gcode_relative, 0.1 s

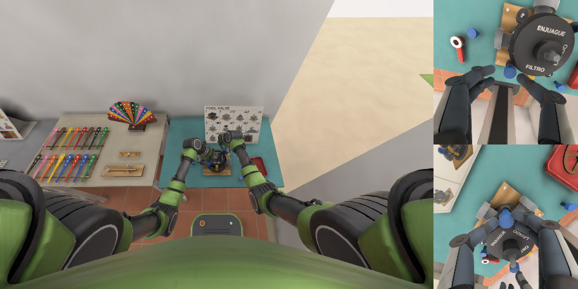R 578 -52 922, -3 -2 -100, -74 -67 3, 24, tips 0 -21 145, 12 18 146, -12 23 147. L 475 59 948, 0 4 -100, 12 -99 -4, 36, tips 0 27 145, 12 -26 146, -12 -26 146. Base. Head 0 60. Camera 100 -1 1819, 50 0 -87, 0 -100 0

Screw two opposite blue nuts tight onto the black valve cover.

T1 G91 G1 X-0.3 Y-0.2 Z4.1 A0.0 B0.0 C0.0 S38.0
T1 M100 (thumb) 0.0 -1.3 1.0
T1 M100 (index) 0.0 2.6 0.0
T2 G91 G1 X6.7 Y17.6 Z-9.1 A-0.1 B-0.1 C-5.8 S36.2
